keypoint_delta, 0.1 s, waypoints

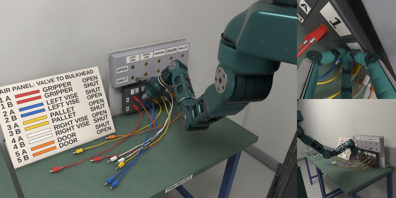R 19 629 1138, -35 65 67, 61 -38 69, 1, tips 0 -11 150, -1 -1 145, -11 7 151. Base. Camera 739, 2 50 86, 100 -5 0

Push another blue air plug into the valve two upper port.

R493504509488503490508489514t500523486i483490485m527484478 B500500500
